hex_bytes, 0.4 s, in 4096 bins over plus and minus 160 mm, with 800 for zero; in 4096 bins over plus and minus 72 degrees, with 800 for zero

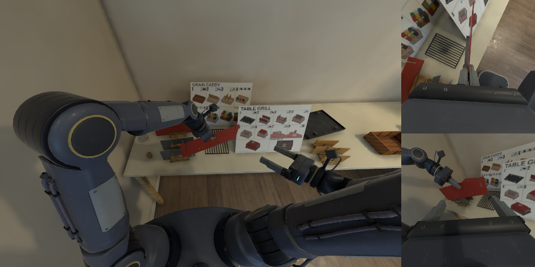R 261 457 273, -68 23 70, 73 32 60, 110. L 52 519 406, 47 86 20, 40 0 -92, 2. Base. Camera 789, 0 77 63, 100 0 0

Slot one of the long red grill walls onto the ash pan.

8008077FF8008008000008E39B381D80D8027E6FFF800800800
